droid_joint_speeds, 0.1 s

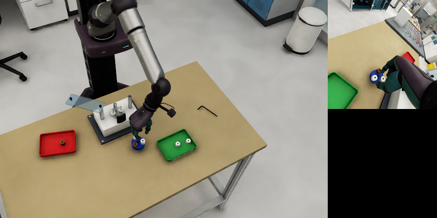R joints -7 49 -1 70 -40 60 104, 677 -40 92, 4 4 -100, 23 -97 -3, 14, tips 15 26 124, 15 67 125, 6 43 74, -10 40 66, -22 39 60. Torso joints 672. Base. Camera 1347 -325 1255, -52 29 -80, 43 90 5

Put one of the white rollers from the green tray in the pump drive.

[-0.33, 0.41, 0.08, -0.76, 0.02, 0.33, -0.16, 0.85, 0.000, 0.000, 0.000, 0.000, 0.000, 0.000, 0.000, 0.000, 0.000, 0.000, 0.000, 0.000, 0.000, 0.000, 0.000, 0.000, 0.000, 0.000, 0.00]
